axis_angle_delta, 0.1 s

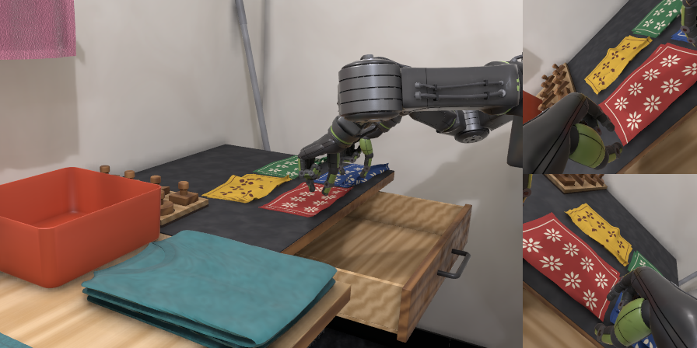R 493 -41 820, 1 1 -100, 98 20 1, 24, tips 15 19 125, 15 73 125, 6 44 74, -10 40 66, -22 39 60. L 477 175 830, 1 0 -100, -100 9 -1, 9, tips 15 -29 124, 15 -64 126, 6 -44 74, -10 -40 66, -21 -39 59. Base. Camera -82 1258 1201, 53 -80 -27, -83 -56 2

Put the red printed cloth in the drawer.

right position: 0.2 0.0 -0.6; rotation: 0.23 -0.82 -0.52 0.6; gripper: 1.3; thumb: 0.0 0.8 0.0; index: 0.0 -0.6 0.0; middle: 0.0 0.0 0.0; ring: 0.0 0.0 0.0; little: 0.1 0.0 0.0
left position: 0.0 0.0 -0.7; rotation: -0.24 -0.97 0.09 0.4; gripper: 1.1; thumb: 0.0 0.0 0.0; index: 0.0 -0.1 0.0; middle: 0.0 0.0 0.0; ring: 0.0 0.0 0.0; little: 0.0 0.0 0.0
base: 0.0 0.0 0.0
